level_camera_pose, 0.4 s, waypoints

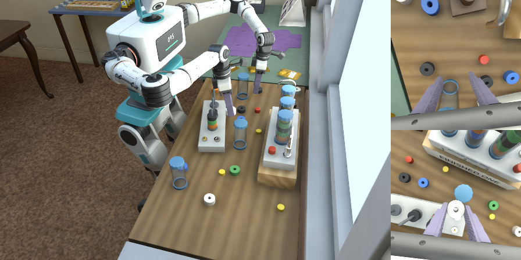R 90 756 979, 18 98 -1, -2 0 -100, 41. L 246 860 1287, -11 99 2, -19 -1 -98, 64. Base. Camera 946, -5 66 75, 100 7 0
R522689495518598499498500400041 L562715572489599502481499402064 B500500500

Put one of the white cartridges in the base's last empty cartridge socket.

R515689525516599505525501403031 L568723591486599502481500402064
